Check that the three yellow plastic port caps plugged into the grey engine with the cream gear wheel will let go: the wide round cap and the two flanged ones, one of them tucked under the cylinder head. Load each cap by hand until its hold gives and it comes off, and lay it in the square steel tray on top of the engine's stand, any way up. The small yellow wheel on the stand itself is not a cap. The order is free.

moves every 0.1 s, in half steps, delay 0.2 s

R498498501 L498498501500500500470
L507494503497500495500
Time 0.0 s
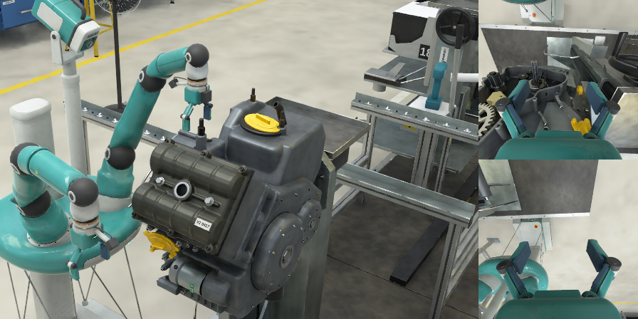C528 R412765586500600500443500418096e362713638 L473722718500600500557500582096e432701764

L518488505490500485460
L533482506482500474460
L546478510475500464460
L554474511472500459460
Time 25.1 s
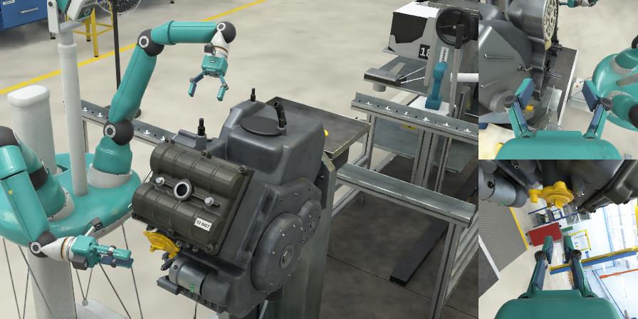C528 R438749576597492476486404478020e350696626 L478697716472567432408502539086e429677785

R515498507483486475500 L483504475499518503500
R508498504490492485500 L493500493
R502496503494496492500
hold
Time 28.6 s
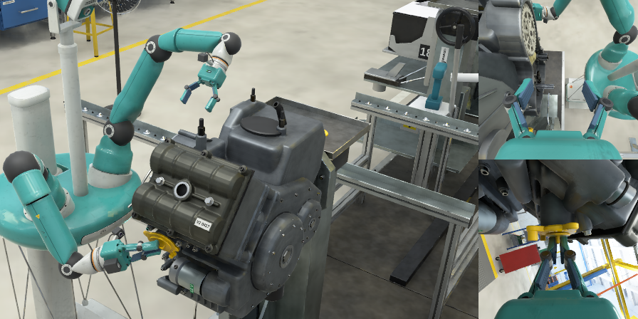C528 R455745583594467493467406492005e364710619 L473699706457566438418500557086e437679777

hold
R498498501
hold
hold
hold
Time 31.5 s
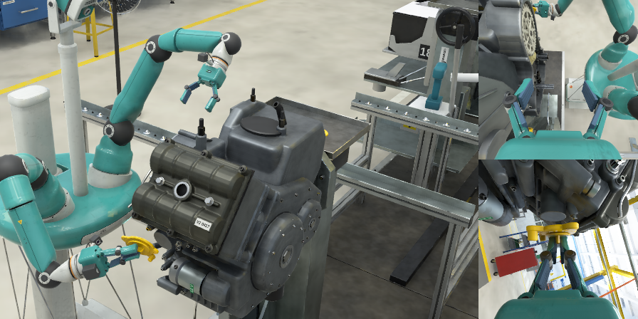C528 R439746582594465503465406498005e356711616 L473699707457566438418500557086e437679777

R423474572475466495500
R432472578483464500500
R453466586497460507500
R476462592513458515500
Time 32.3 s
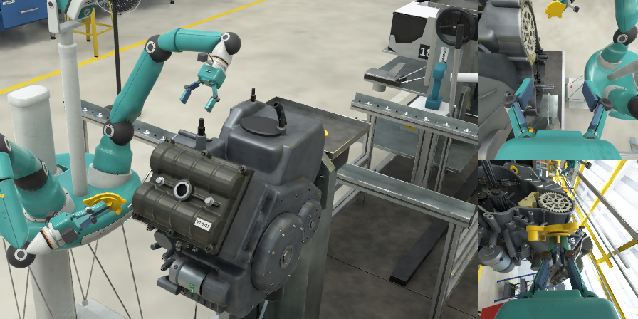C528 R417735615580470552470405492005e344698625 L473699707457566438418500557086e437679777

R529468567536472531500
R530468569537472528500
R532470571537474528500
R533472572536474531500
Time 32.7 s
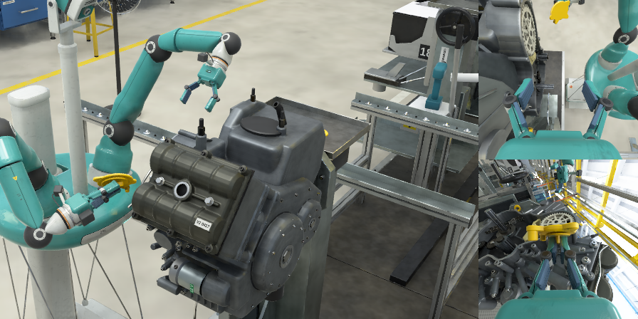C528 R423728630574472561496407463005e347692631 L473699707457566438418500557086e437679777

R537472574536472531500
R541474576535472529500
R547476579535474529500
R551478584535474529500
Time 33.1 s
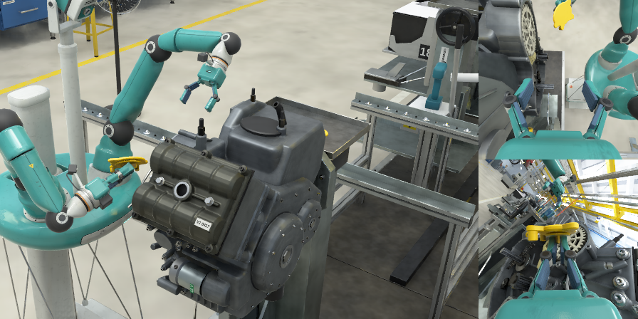C528 R430723646567470568526423441005e351688636 L473699707457566438418500557086e437679777

R553482585535476529500
R555484583534476528500
R558488581533478526500
R561488582530478526500
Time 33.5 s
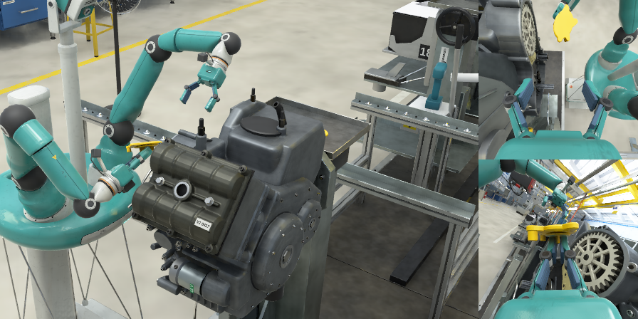C528 R443718666559465573556453432005e362686641 L473699707457566438418500557086e437679777

R560488583529478524500
R558488581529480524500
R553490573528482522500
R546492563524484520500
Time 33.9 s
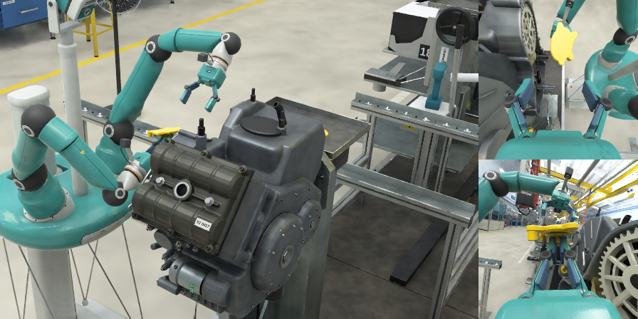C528 R454716682554460574572477435005e373687645 L473699707457566438418500557086e437679777

R532494543516490513500
R520496525510494508500
R508496512
hold
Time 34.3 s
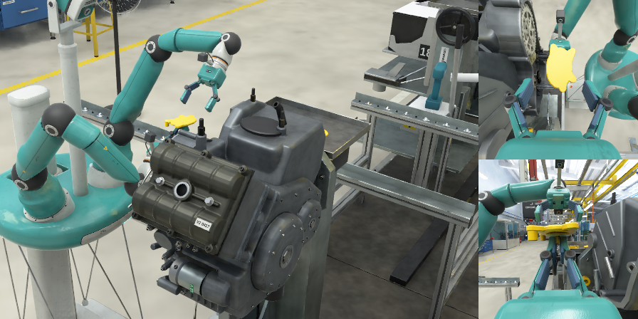C528 R464714695551455573581499442005e383689651 L473699707457566438418500557086e437679777

R500498500500500500500
hold
L497498499
L494504495
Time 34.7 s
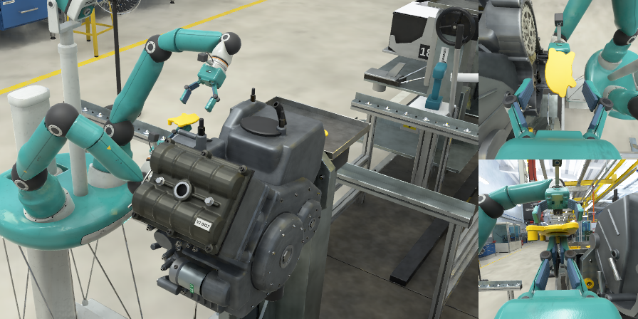C528 R466714697551454573582501443005e385690652 L473699707457566438418500557086e437679777

L489512488
L484520480
L479524473
L479526473
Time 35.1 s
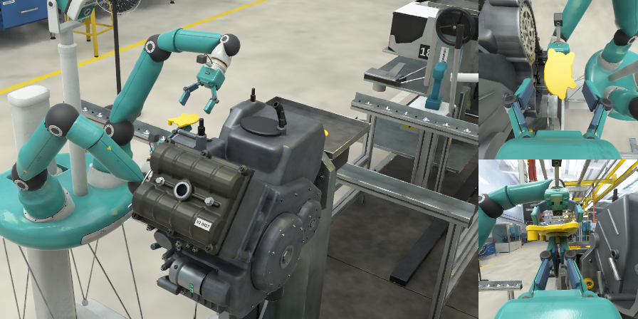C528 R466714697551454573582501443005e385690652 L472701705457566438418500557086e436678777

L482522478498500501500
L487516485
L492508488
L495502493
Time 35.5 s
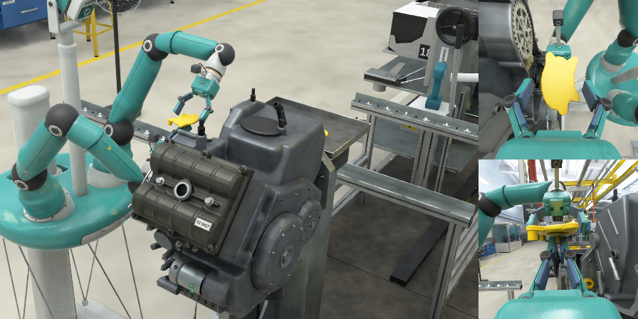C528 R466714696551454573582501443005e385690652 L467707699457565438418499557086e435678777

L497500499
hold
L499496503499500498464
hold
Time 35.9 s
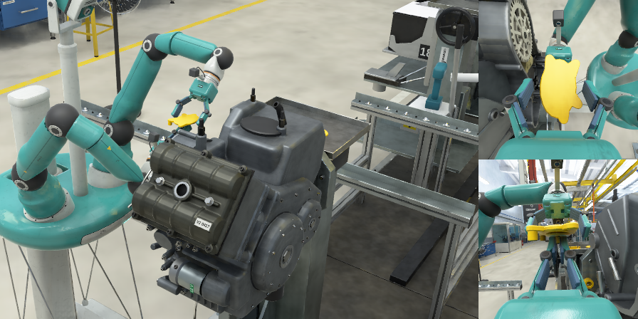C528 R466714696551454573582501443005e385690652 L467708698457565438418499557086e434677777

hold
hold
hold
hold
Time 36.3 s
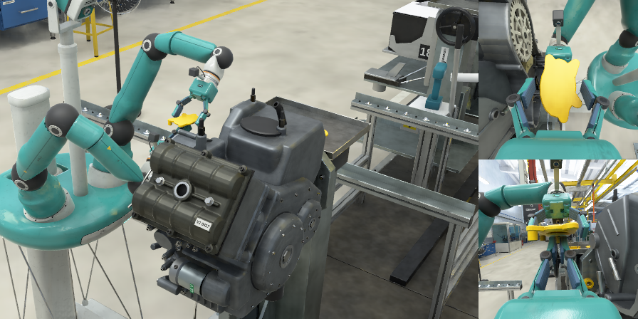C528 R466714696551454573582501443005e385690652 L467708698457565438418500557068e434677777

hold
hold
hold
hold
R498498501500500500514
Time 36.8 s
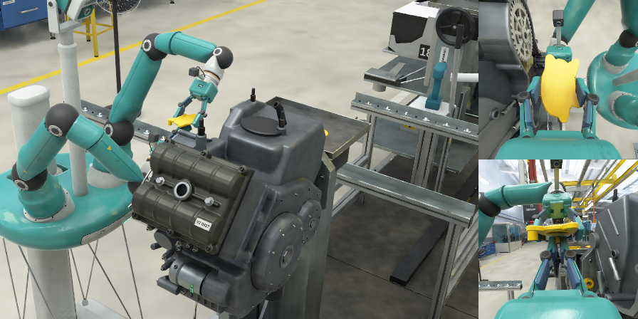C528 R466714697551454573582501443005e385690652 L467708698457565438418500557060e434677777

hold
hold
hold
hold
hold
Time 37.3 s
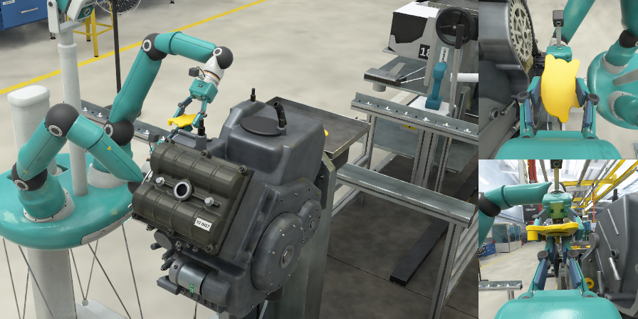C528 R466714697551454573582501443018e385690652 L467708698457565438418500557060e434677777

hold
hold
R495508493 L503482508
R489522488500500500510 L510466518
R480534478 L525458536503490501500
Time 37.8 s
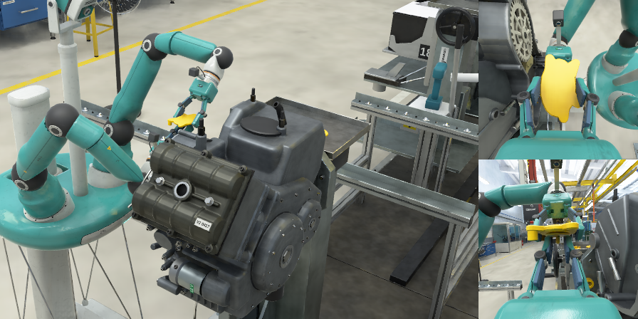C528 R465714696551454573582501443020e385690652 L467708698457565438418500557060e434677777

R470538467500500500534 L540458555503476501500
R457528455 L553472573503462501500
R444512447500500500540 L559486586504452499500
R436504442500500500540 L562494591504448499500
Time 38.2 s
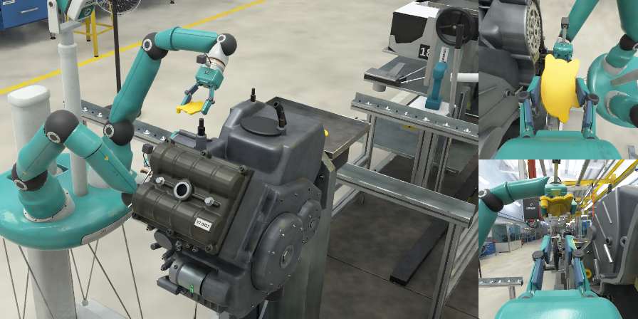C528 R461722690551454572582501443031e385693647 L474700707465566434412499547060e434677779

R439502443499498498540 L565496591506446501500
R451500454499498498532 L569498589506446501500
R466500468 L571502589507446500500
R481498484 L573506588506448498500
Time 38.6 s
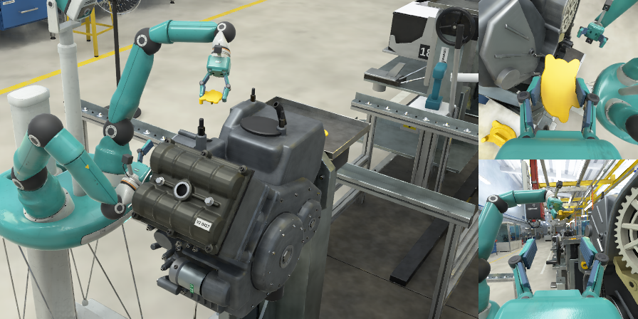C528 R447724677551454573582501443091e374692639 L490699729495568427400497505060e425676789

L575508584506450498500
L579516579506454501500
R500498500 L583522574506456501500
L587526569504458499500
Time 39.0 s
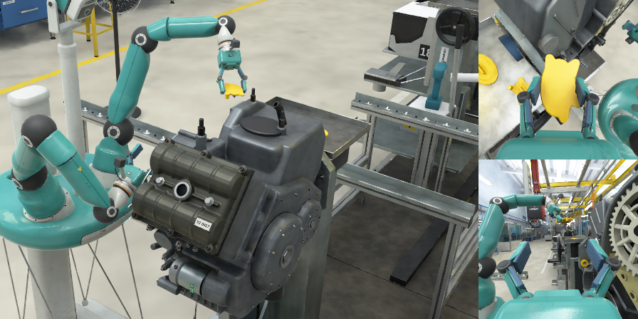C528 R444724675551454573582501443096e373692638 L506701747520571433405497469060e424676791

L587530566504460499500
L589536562504464499500
L590538560504466499500
L590540557503468498500
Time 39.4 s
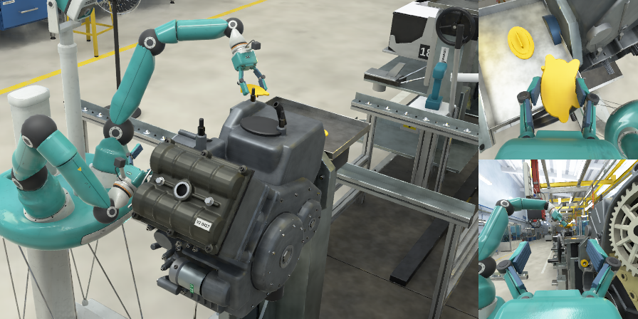C528 R444724675551454573582501443096e372692638 L522707760536573442416498445060e429678791

L586542555503468498500
L572550545503474498500
L555556530502482499500
L535556515
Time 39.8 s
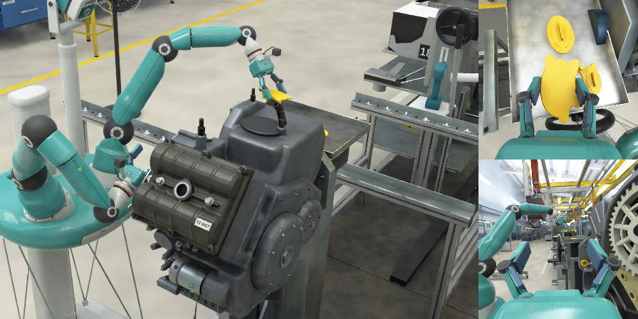C528 R444724675551454573582501443096e372692638 L541716772549574453431499428060e441684791

L519552506
L508536502
L502518499
L498506501
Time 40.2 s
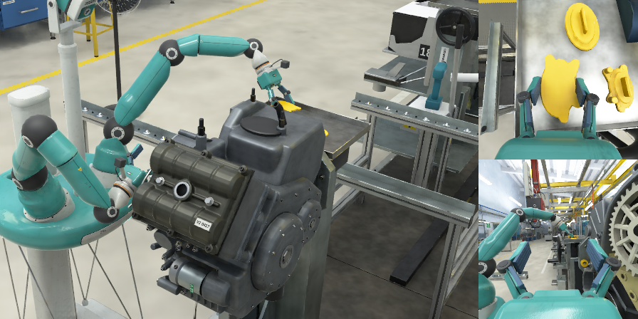C528 R444724675551454573582501443096e373692638 L548728775551574456435500424060e446687792

hold
L498500501
hold
L500500500501500502518
hold
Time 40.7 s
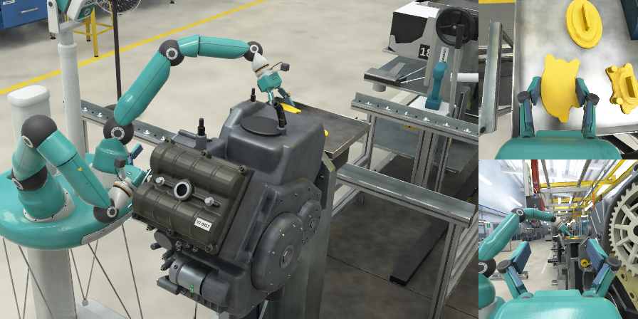C528 R444724675551454573582501443096e373692638 L548730775552574456435500424060e446687792

hold
hold
hold
hold
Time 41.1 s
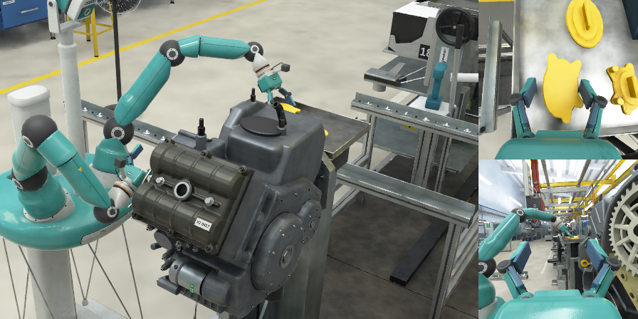C528 R444724675551454573582501443096e373692638 L548730775551574456435500424078e447688792

L498494501
L497482502
L491466504
L481448508500500500503
L471434510500500500508
